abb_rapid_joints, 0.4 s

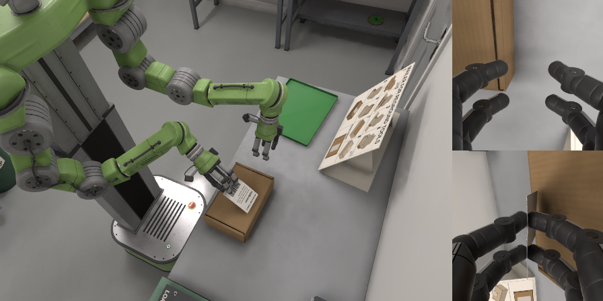R joints -51 -21 40 89 104 93 31, 495 19 951, 81 -15 -56, -55 10 -83, 0, tips 18 -6 146, 18 6 145, -18 5 146, -18 -7 146. L joints 4 -2 70 39 61 -138 -41, 545 198 951, -1 -14 -99, 4 99 -14, 37, tips 19 26 147, 18 -26 147, -18 -26 147, -18 27 146. Torso joints 753. Base. Camera 769 -392 1900, -31 47 -83, 90 44 -9
T_ROB_R: MoveAbsJ [-50.6,-21.5,40.4,88.6,104.3,92.7,30.9], vmax, fine, tool0;
T_ROB_R: g_MoveTo 0.0;
T_ROB_R: Set_thumb [18.5,-5.6,146.1];
T_ROB_R: Set_index [18.4,6.2,145.3];
T_ROB_R: Set_middle [-18.4,4.6,146.0];
T_ROB_R: Set_ring [-18.4,-7.0,145.8];
T_ROB_L: MoveAbsJ [4.3,-1.9,70.4,38.9,61.3,-138.4,-41.4], vmax, fine, tool0;
T_ROB_L: g_MoveTo 36.5;
T_ROB_L: Set_thumb [18.5,26.3,146.9];
T_ROB_L: Set_index [18.4,-26.2,146.8];
T_ROB_L: Set_middle [-18.4,-26.2,146.8];
T_ROB_L: Set_ring [-18.4,26.5,146.4];
Set_torso [753.2];
Set_base [0.0,0.0,0.0];

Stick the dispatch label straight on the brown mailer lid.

T_ROB_R: MoveAbsJ [-54.2,-22.5,34.8,87.4,100.1,87.4,42.7], vmax, fine, tool0;
T_ROB_R: Set_thumb [18.5,2.9,142.1];
T_ROB_R: Set_index [18.4,-3.5,140.7];
T_ROB_R: Set_middle [-18.4,-6.2,141.0];
T_ROB_R: Set_ring [-18.4,5.3,140.0];
T_ROB_L: MoveAbsJ [-8.4,2.4,69.2,34.4,55.7,-135.8,-31.8], vmax, fine, tool0;
T_ROB_L: g_MoveTo 36.4;
T_ROB_L: Set_thumb [18.5,27.3,146.6];
T_ROB_L: Set_index [18.4,-26.1,146.5];
T_ROB_L: Set_middle [-18.4,-26.1,146.9];
T_ROB_L: Set_ring [-18.4,26.8,146.5];
